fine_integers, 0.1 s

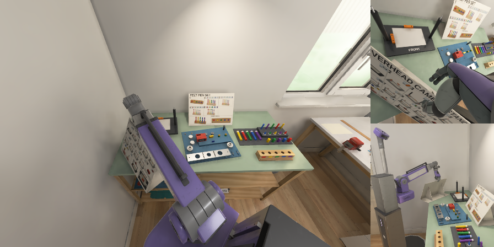R 550 -111 1100, 6 45 -89, -11 -88 -45, 49, tips 15 16 122, 23 79 123, 6 80 123, -9 31 78, -18 32 70. Base. Head -49 44. Camera 10 109 1667, 48 -54 -69, -75 -66 0
54969,-11098,109975,-26651,1596,-395,4910,1450,1567,12172,2330,7948,12267,638,8006,12261,-870,3137,7819,-1832,3237,7005,0,0,0,-8472,7594

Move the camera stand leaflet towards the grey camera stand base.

54958,-10824,109353,-26652,1596,-392,4925,1456,1548,12172,2328,7963,12268,635,8008,12258,-879,3069,7709,-1813,3245,7049,-3,0,1,-8469,7594
